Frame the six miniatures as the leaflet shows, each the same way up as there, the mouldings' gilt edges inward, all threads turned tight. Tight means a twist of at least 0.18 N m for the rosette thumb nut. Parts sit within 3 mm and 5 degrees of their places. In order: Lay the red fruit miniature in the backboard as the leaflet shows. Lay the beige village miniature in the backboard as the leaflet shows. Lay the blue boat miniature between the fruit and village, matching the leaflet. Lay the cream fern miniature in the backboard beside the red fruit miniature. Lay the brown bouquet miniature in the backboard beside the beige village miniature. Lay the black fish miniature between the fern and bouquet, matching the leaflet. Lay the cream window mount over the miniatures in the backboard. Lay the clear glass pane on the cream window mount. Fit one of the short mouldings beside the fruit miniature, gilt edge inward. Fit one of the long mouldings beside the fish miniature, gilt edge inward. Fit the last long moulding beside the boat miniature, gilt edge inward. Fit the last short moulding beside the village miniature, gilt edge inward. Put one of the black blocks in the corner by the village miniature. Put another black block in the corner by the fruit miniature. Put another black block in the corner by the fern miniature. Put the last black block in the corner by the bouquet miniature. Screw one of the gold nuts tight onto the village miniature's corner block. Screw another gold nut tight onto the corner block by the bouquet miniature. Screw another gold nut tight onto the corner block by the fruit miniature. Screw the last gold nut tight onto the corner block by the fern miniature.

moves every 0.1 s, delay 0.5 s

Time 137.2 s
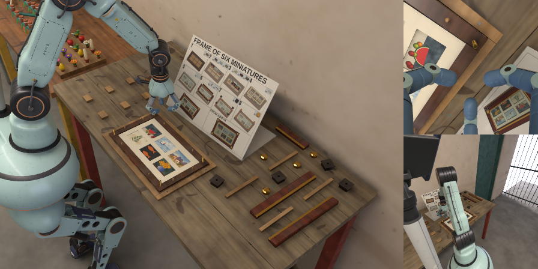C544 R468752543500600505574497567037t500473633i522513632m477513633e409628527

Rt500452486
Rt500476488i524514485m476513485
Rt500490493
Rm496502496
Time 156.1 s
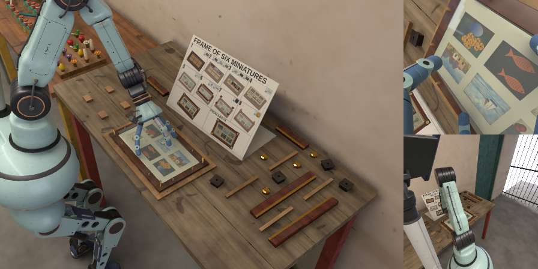C544 R470755502541575448451566557124t500451650i580535643m431526648e410628528

R500501499
R500502499499500499500
R501502499
R501502499499501499500
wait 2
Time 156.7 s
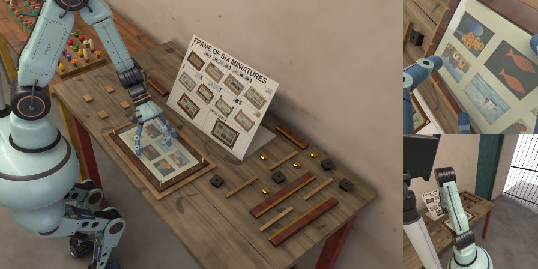C544 R470755502541575448451566556124t500451650i580534643m431526648e410628528

hold
hold
R502499498
R503499496
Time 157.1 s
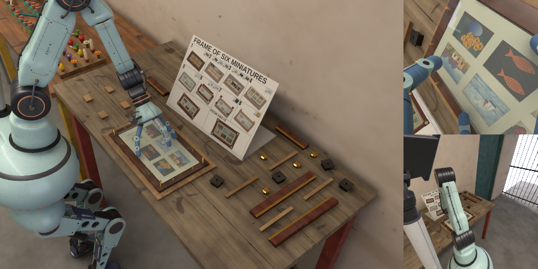C544 R469756502542574447451567556124t500451650i580535643m431527648e411629529

hold
Rm537490503
R502500498
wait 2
R500500500500500500500
